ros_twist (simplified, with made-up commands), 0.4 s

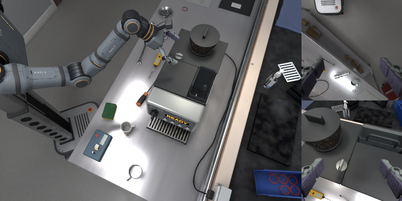R 743 -267 432, 69 -32 -65, -45 -89 -4, 106. L 402 338 498, 0 0 -100, 0 100 0, 106. Camera 470 -721 1113, 12 38 -92, 93 -36 -2

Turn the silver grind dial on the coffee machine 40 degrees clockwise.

right_twist: {linear: {x: 0.000, y: 0.037, z: -0.010}, angular: {x: -0.03, y: 0.02, z: 0.05}}
right_gripper: {position: 0.106}
left_twist: {linear: {x: 0.000, y: 0.000, z: 0.000}, angular: {x: 0.00, y: 0.00, z: 0.00}}
left_gripper: {position: 0.106}
